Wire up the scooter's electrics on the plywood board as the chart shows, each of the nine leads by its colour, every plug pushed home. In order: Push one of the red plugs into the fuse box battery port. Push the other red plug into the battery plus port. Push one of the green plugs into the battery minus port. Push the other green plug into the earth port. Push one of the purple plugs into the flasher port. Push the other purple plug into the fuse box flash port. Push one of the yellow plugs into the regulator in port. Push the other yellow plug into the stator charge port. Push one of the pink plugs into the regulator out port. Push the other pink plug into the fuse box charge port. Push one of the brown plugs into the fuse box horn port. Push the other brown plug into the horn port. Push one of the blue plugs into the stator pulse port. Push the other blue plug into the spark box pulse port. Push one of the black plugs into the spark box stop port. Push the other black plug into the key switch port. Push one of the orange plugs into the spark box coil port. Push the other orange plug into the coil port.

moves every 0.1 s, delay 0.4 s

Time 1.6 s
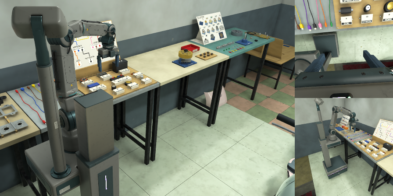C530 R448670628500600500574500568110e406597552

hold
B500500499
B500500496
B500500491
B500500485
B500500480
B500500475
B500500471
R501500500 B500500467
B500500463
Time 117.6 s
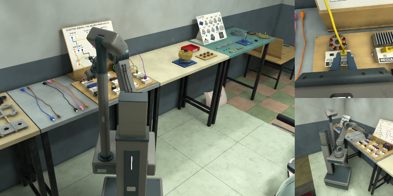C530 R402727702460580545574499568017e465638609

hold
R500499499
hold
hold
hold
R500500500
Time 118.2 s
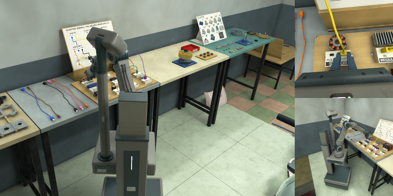C530 R402727702461581544574499567017e465638609

hold
hold
hold
R500500500500500500510
R500500500500500500509
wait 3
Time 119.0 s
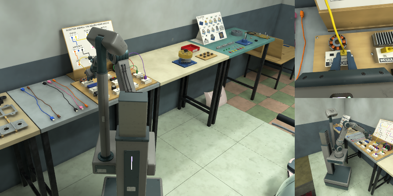C530 R402727702460581544574499568026e465638609

hold
R504491495
R508480490
R512468486499500499500
R512464483497500498504
R507469478495500496500
R501477470493500494500
R496488454489500490500
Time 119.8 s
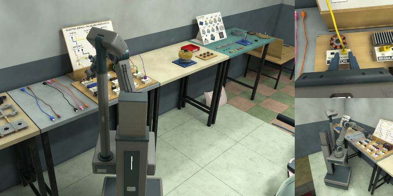C530 R404722700460581544574499568026e468636604

R494493437485500487500
R493497427484500487500
R492499425482500488500
R493501425478499487500
R493502426473498484500
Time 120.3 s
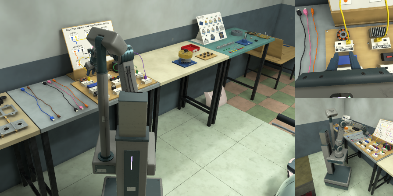C530 R406710683470589533574499568030e474632594

R493506431468498479500
R493509438466498474500
R493515445466498471500
R494521451467498470500e441526528
R496531464472499472500
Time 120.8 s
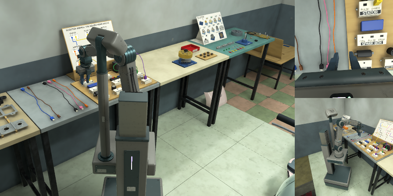C530 R405709646495600499573505568030e471633592

R497537478477499475500
R499532491484500483500
R500522497491500490500
R501510499496500496500
hold
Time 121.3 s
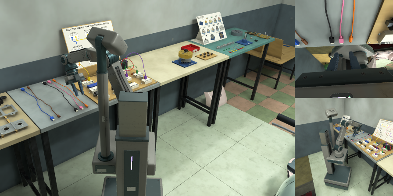C530 R403720623542577452574502568030e443646605

hold
hold
hold
R501506499500502500500
R503512497499503500500
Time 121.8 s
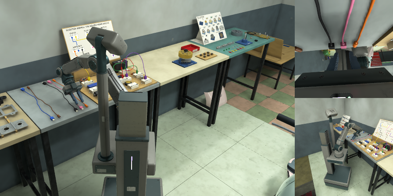C530 R403727621552564444573500568030e437651609

R504516497
R503515497499502500500
R502511497
R502507498
hold
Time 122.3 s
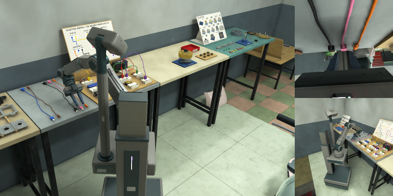C530 R404731621550564442575501566030e437652610

hold
hold
R500500500500500500470
hold
hold
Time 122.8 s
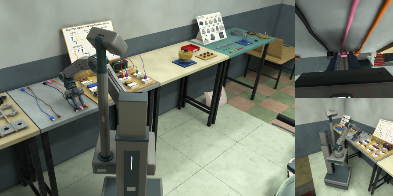C530 R404735620550563441576501565030e436652610

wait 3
R501491500502500503500
R501479501505500507500
R502459501511500516500
R502444501516500524500
R503432501521500529500
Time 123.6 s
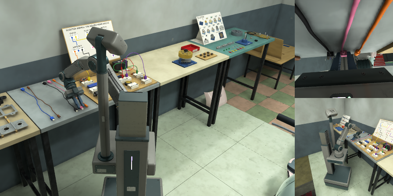C530 R404734620549564441576501565017e437651610

R502427501522501528500
R502425502518502521500
R503426504514502513500
R506429513511502505500
R511433522510502500500
